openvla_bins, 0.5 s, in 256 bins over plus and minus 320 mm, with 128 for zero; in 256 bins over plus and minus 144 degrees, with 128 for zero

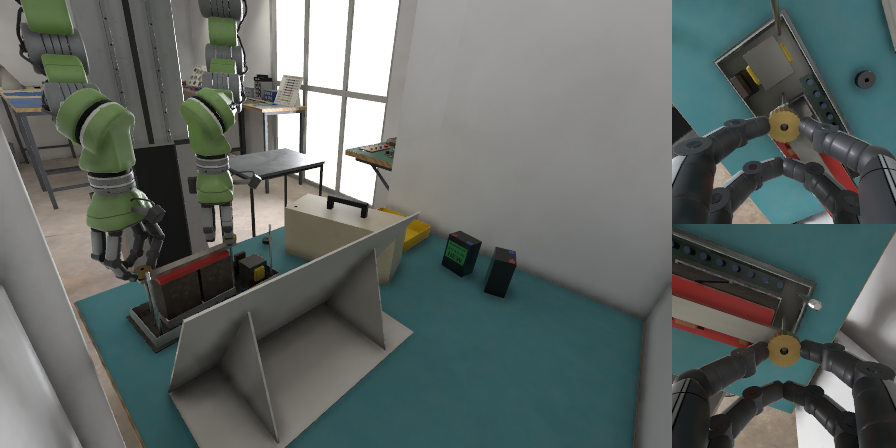R -367 76 582, -8 89 45, -32 41 -86, 21, tips 18 -18 146, 18 19 146, -18 4 142, -18 -6 142. L -251 26 697, -7 89 45, 27 45 -85, 20, tips 19 18 146, 18 -18 145, -18 -5 141, -18 5 141. Base. Camera 494, 7 -89 -45

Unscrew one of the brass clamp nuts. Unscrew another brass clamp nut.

129 127 130 127 142 135 48 128 118 132 128 141 134 128 135 132 128 121 132 128 127 130 127 142 135 47 128 140 134 128 112 137 128 118 134 128 138 134 128 128 128
